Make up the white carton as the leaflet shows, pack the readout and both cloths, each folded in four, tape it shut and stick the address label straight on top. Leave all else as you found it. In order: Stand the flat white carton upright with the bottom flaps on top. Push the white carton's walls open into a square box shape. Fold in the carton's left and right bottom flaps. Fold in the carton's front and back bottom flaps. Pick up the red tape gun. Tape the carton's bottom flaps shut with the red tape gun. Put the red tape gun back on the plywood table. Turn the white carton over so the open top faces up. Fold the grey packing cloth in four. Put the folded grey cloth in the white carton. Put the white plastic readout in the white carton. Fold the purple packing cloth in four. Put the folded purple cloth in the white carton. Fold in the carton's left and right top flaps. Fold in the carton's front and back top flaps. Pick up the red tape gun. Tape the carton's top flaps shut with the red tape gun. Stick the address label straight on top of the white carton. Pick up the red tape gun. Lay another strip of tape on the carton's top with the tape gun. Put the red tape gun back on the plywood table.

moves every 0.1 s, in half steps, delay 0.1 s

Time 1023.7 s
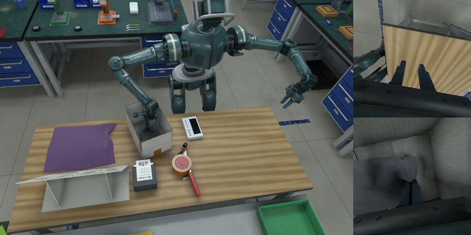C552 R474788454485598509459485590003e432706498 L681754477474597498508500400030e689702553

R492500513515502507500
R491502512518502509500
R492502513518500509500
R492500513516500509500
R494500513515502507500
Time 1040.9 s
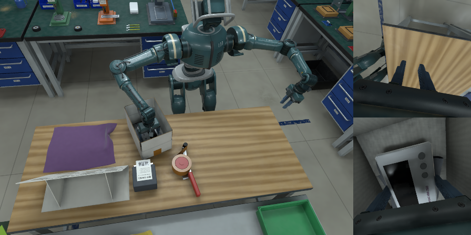C552 R478788436500600500410500457100e434708493 L681754477474597498508500400030e689703553

R501510502
hold
hold
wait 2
R498508501502500499510
hold
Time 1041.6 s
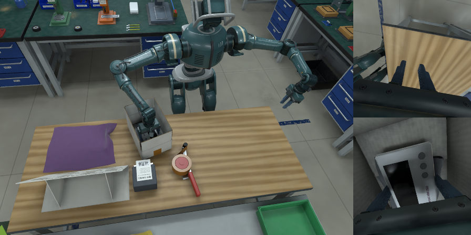C552 R478788436500600500410500457100e435709493 L681754478474597498508500400030e689703553

R500502500
hold
hold
R500498500
hold
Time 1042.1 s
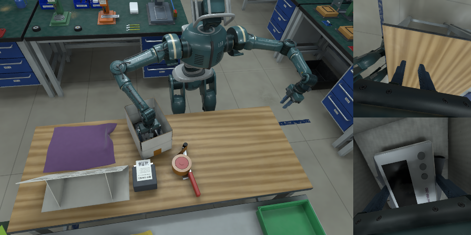C552 R478789437500600500410500457110e435709492 L681754477474597498508500400030e689703553

R500498500
R500496500
R500486500
R500474500
R500468500
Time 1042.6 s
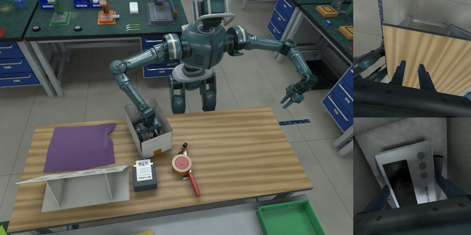C552 R478788437500600500410500457110e434708493 L681754477474597498508500400030e689703553

R500466500
R500468500
R500466500
R501446497
R501422497
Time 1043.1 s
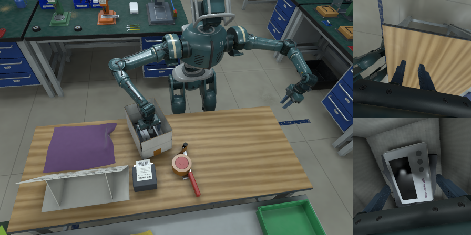C552 R478778437500600500410500457110e433706495 L681754477474597498508500400030e689703553

R500410500
R500410500500502500500
R499412498
R499412498500500500500
R501410497
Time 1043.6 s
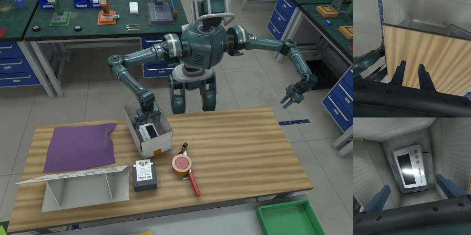C552 R478755437500600500409500458110e432702496 L681754477474597498508500400030e689703553

R501416497e506486487 Le502500499
R500446500
R500482500
hold
hold
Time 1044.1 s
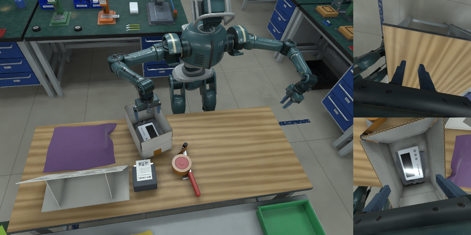C552 R478738437500600500409500458110e433700495 L681754477474597498508500400030e689703553

hold
hold
R520502502500514500460 L478494497499498498528
R540500501500530500460 L455490493501494496500
R549500500498536501460 L446488491501494496500
R547500501498536501461 L448488491501494496500
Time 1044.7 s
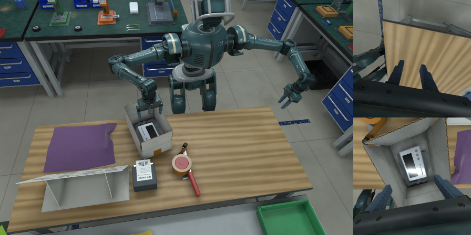C552 R483738437501600500405501468097e434701492 L676753477476597498510500401043e689702553

R549500502500536500500 L448488491502494495500
R549500500500536500500 L448488491502494495500
R549500500498536501500e519498470 L448488491501494496500
R547500501498534501500 L447486493501494496500
R547500502500534500500 L447486493502494495500
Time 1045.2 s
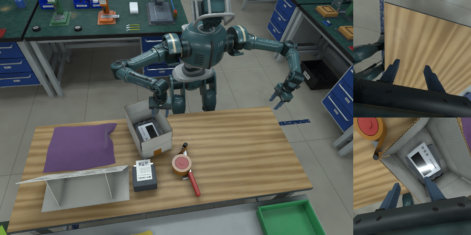C552 R496738437500600500400500502058e439702484 L662750474481598497516500401058e689702548

R547500501500536500500 L448488491502494493500
R547500501500536500500 L448488491500494494500e493490468
R547500501500536500500 L449488493501494496500e493490468
R549500500498536501500e529498469 L449488493502494495500e492490465
R547500501499534503500 L449488493502494495500
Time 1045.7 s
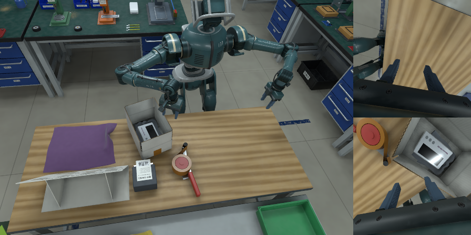C552 R509738438501600500406501535058e447703475 L647746472487599497522500402058e687700540

R547500502500534500500 L446488491501494496500
R547502502500536500500 L446488491501494496500
R547502501498536501500 L449488493501494496500
R549500500498536501500 L449488493501494496500
R549500500500536500500 L448486491502494495500
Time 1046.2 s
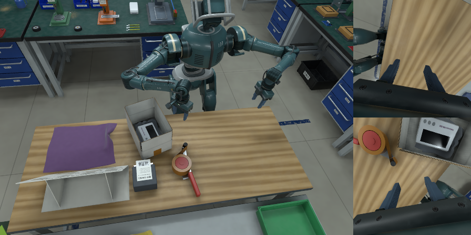C552 R522738438500600500423500564058e456702467 L633743470492600498528500404058e683698529

R547500501500534500500 L448488491502494495500
R547500501498534501500e534492477 L449488493501494496500
R547500502498536501500e535484479 L449488493501494496500e470486457
R547500502499536498500e534480482 L449486493502494495500e468478458
R544500499499532498500e535482484 L451488492501494496500
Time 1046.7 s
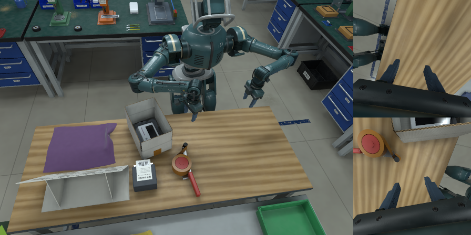C552 R536738438500600500450500586058e466701461 L618739467497600499534500406058e675695517

R525500500500520500500 L471494495501496497500
R509500501 L491498499
hold
hold
hold
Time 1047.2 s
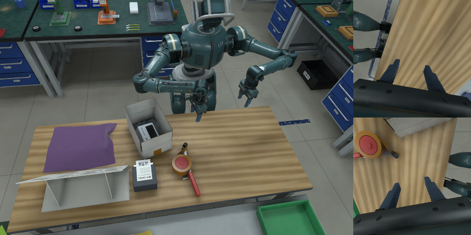C552 R542738439500600500464500593058e471699458 L611737466500600500537500407058e671692511

B500499500
B500497499
B500495499
B500492498
B500490497
B501489497
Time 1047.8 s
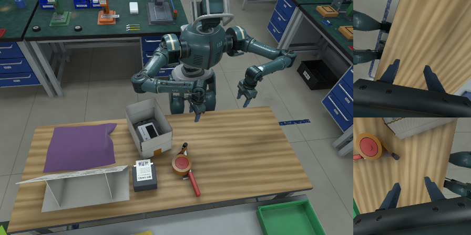C552 R539738438500600500464500593058e468699458 L609738465500600500536500407058e669693510

B501487497
B500484496
B500482495
B501481495
B501479495
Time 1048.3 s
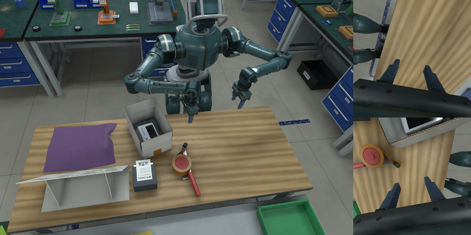C552 R530738436500600500465500594058e459699457 L600738462500600500535500406058e660693506

B500477494
B500476494
B501474493
B501472493
B501471492
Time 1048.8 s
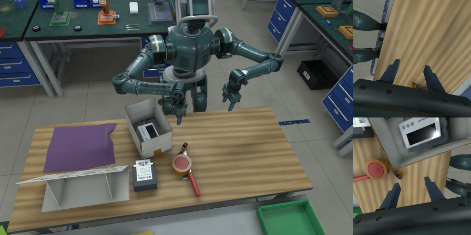C552 R515738433500600500468500595058e445699455 L586737457500600500533500405058e647692500

B501469492
B501468492
B500467492
B500466491
B501464490
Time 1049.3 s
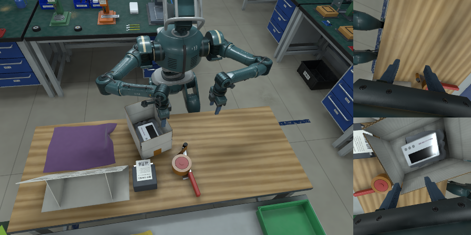C552 R495738428500600500470500596058e425699453 L566738451500600500530500405058e628692492

B501464490
B501463491
B501462491
B501462490
B501461489
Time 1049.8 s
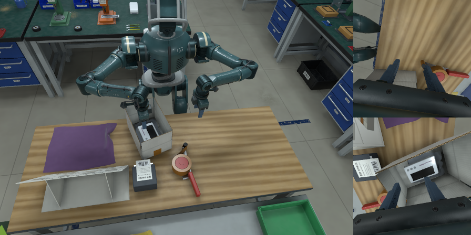C552 R471738425500600500474500597058e402699452 L543738445500600500526500403058e607692483

B501460490
B500460490
B500461490
B501461489
B501460489
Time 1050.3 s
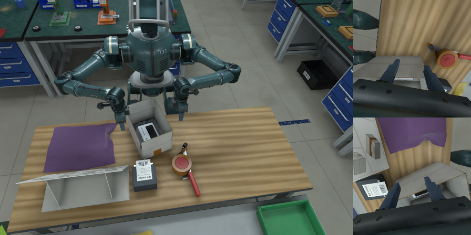C552 R444738422500600500478500598058e377699452 L517738439500600500522500403058e583693475

B501460490
B501461490
B501461490
B501462490
B501462490
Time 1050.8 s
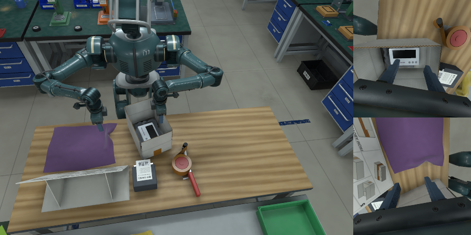C552 R418738420500600500482500598058e352699453 L491738434500600500518500402058e558692467

B501463491
B501464491
B500465491
B500466491
B501467491
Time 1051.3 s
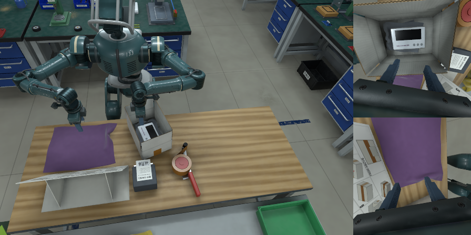C552 R393738419500600500485500599058e328699454 L467738430500600500515500401058e535692461

B501468492
B501469492
B501471492
B501473493
B500474494
